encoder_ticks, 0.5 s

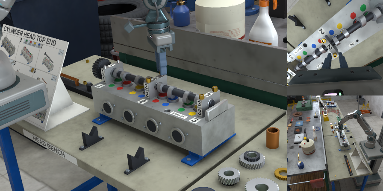R joints 36 36 -11 101 8 44 -20, 436 -360 192, 0 -1 -100, 51 86 0, 23. Torso joints 601. Base. Camera -470 -1262 712, 61 67 -43, 71 -70 -9
2455,2452,1928,3195,2144,2551,1822,23,601,0,0,2048

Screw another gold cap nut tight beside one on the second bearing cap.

2595,2448,2114,3198,1990,2546,1209,23,601,0,0,2048
